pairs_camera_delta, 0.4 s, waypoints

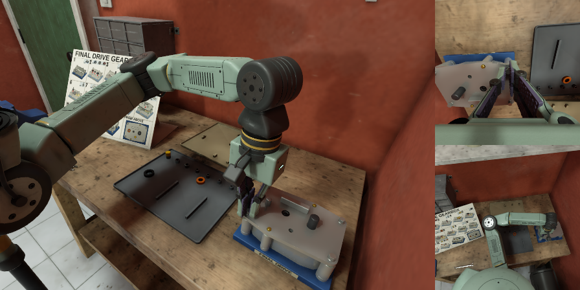R 65 122 438, -3 85 53, -78 -35 51, 6. Base. Camera 432, 4 -84 -54

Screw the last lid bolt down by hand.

position x=-2 y=-1 z=+0 rotation rx=-1.5 ry=+45.4 rz=+28.7 grip=-6 | base forward=+0 left=+0 turn_left=+0.0
